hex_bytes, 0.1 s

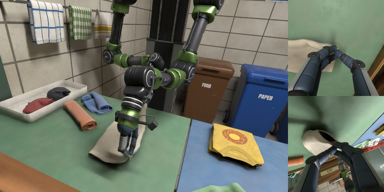R 35 383 751, 8 71 -70, 95 -28 -17, 0, tips 0 -7 145, 12 4 147, -12 0 146. L -23 383 393, -2 100 -5, -31 -5 -95, 0, tips 0 5 145, 12 -6 148, -12 -2 146. Base. Camera 1273, 4 43 90, 100 -8 0

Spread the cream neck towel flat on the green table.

82581882A800800800FFF80080080080080080080080080086280687F8138017FBFFF800800800800800800800800800800800800
